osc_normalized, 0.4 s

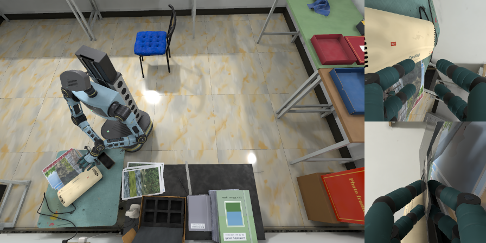R 504 -44 54, 93 -37 -7, -16 -23 -96, 0, tips 18 -6 132, 19 9 133, -19 8 133, -19 -7 132. L 509 83 171, 85 -26 -47, 45 -14 88, 25, tips 19 21 131, 19 -20 131, -19 -20 131, -19 20 131. Base. Camera 401 871 1462, -38 -20 -90, -42 91 -2

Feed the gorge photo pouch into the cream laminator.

[0.005, 0.015, 0.003, 0.014, -0.002, -0.003, 1.00, 0.000, 0.000, 0.000, 0.000, 0.000, 0.000, 0.000, 0.000, 0.000, 0.000, 0.000, 0.000, 0.000, 0.000, 0.000, 0.000, 0.000, 0.000, 0.56, 0.000, 0.000, 0.000, 0.000, 0.000, 0.000, 0.000, 0.000, 0.000, 0.000, 0.000, 0.000, 0.000, 0.000, 0.000]
